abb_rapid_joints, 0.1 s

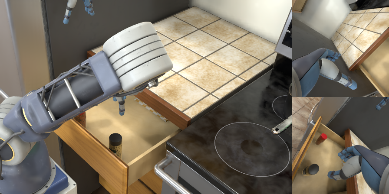R joints 60 46 65 135 -43 9 -29, 567 -77 956, 0 1 -100, 48 88 1, 53, tips 13 6 105, 18 72 105, 3 72 106, -11 72 102. L joints -1 1 -12 126 23 19 -31, 620 186 1132, 0 0 -100, -100 0 0, 81, tips 13 10 103, 18 -89 104, 3 -89 105, -11 -90 102. Torso joints 581. Camera -43 -768 1742, 56 53 -63, 72 -69 5
T_ROB_R: MoveAbsJ [60.3,46.2,65.2,135.4,-42.9,8.6,-29.2], vmax, fine, tool0;
T_ROB_R: g_MoveTo 53.0;
T_ROB_R: Set_thumb [12.8,6.4,104.6];
T_ROB_R: Set_index [17.9,71.9,105.3];
T_ROB_R: Set_middle [3.2,72.2,105.5];
T_ROB_R: Set_ring [-10.7,72.4,102.0];
T_ROB_L: MoveAbsJ [-0.8,0.5,-12.4,125.9,22.7,18.6,-30.9], vmax, fine, tool0;
T_ROB_L: g_MoveTo 80.6;
T_ROB_L: Set_thumb [12.6,10.3,103.3];
T_ROB_L: Set_index [17.8,-89.0,104.3];
T_ROB_L: Set_middle [3.4,-89.5,105.3];
T_ROB_L: Set_ring [-10.6,-90.1,102.1];
Set_torso [580.6];

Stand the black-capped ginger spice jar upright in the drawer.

Stop;
